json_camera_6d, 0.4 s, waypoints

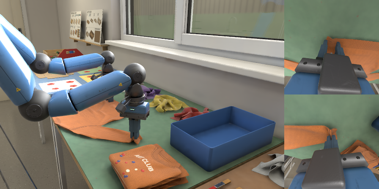R -27 145 820, -1 95 31, 95 10 -28, 4. L -179 23 1237, 0 95 31, 54 26 -80, 28. Base. Camera 1209, 0 -95 -32
{"right": {"position": [-0.027, 0.145, 0.820], "rotation": [0.299, -0.295, 0.908, 0.954, 0.100, -0.281], "gripper": 0.004}, "left": {"position": [-0.179, 0.023, 1.237], "rotation": [0.844, -0.167, 0.510, 0.536, 0.265, -0.801], "gripper": 0.028}, "base": [0.000, 0.000, 0.000]}

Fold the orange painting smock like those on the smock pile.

{"right": {"position": [-0.027, 0.145, 0.820], "rotation": [0.300, -0.295, 0.907, 0.954, 0.100, -0.283], "gripper": 0.001}, "left": {"position": [-0.178, 0.027, 1.235], "rotation": [0.844, -0.167, 0.510, 0.536, 0.265, -0.801], "gripper": 0.018}, "base": [0.000, 0.000, 0.000]}
